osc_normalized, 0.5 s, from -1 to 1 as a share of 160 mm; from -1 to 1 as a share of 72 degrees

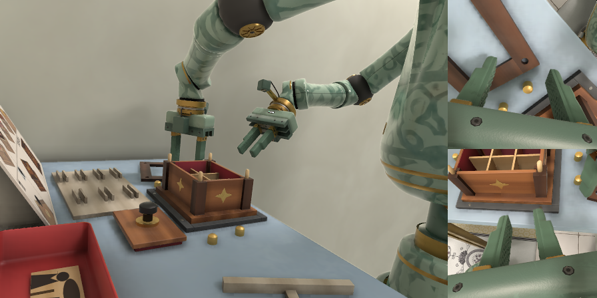R 416 69 99, 20 76 -62, 97 -25 0, 26. L 560 103 44, 1 0 -100, -100 1 -1, 58. Base. Camera 100 756 231, 48 -86 -18, -86 -50 9

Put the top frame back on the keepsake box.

[0.000, 0.000, 0.000, 0.000, 0.000, 0.000, 0.53, 0.002, -0.001, -0.181, 0.000, 0.000, 0.000, -0.05, 0.000, 0.000, 0.000]
